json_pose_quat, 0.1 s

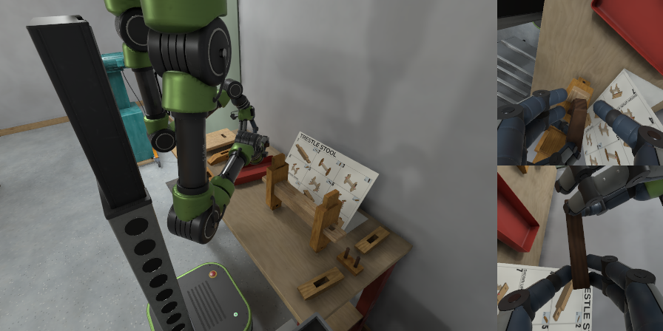R 448 50 283, 77 60 -23, 19 14 97, 12, tips 0 -15 144, 12 14 147, -12 14 147. L 430 131 277, -11 -43 -90, 91 32 -27, 30, tips 0 24 145, 12 -23 146, -12 -24 147. Base. Camera -103 -712 833, 43 70 -57, 84 -54 -2
{"right": {"position": [0.448, 0.050, 0.283], "rotation": [0.270, 0.346, 0.705, 0.556], "gripper": 0.012, "thumb": [0.000, -0.015, 0.144], "index": [0.012, 0.014, 0.147], "middle": [-0.012, 0.014, 0.147]}, "left": {"position": [0.430, 0.131, 0.277], "rotation": [0.074, 0.544, 0.808, -0.215], "gripper": 0.030, "thumb": [0.000, 0.024, 0.145], "index": [0.012, -0.023, 0.146], "middle": [-0.012, -0.024, 0.147]}, "base": [0.000, 0.000, 0.000]}

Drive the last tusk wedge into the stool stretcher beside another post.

{"right": {"position": [0.465, 0.015, 0.309], "rotation": [0.244, 0.473, 0.635, 0.560], "gripper": 0.001, "thumb": [0.000, 0.011, 0.131], "index": [0.012, -0.009, 0.136], "middle": [-0.012, -0.007, 0.137]}, "left": {"gripper": 0.031}}
